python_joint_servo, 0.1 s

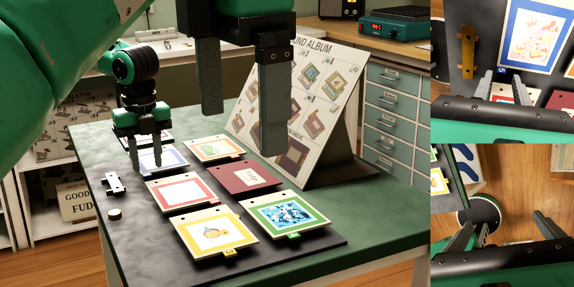R joints 170 50 -131 93 -44 115 -145, 411 -373 333, 0 0 -100, 0 -100 0, 110. L joints 135 47 -118 119 119 -82 -29, 466 210 60, 0 0 -100, 100 -3 0, 36. Torso joints 372. Camera 234 -752 474, 35 86 -36, 92 -40 -6
right.servo_j([2.962, 0.881, -2.284, 1.619, -0.775, 2.012, -2.533])
right.gripper.move(0.110)
left.servo_j([2.359, 0.815, -2.067, 2.079, 2.075, -1.436, -0.506])
left.gripper.move(0.036)
torso.move(0.372)

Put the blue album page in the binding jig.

left.servo_j([2.328, 0.814, -2.075, 2.097, 2.043, -1.406, -0.489])
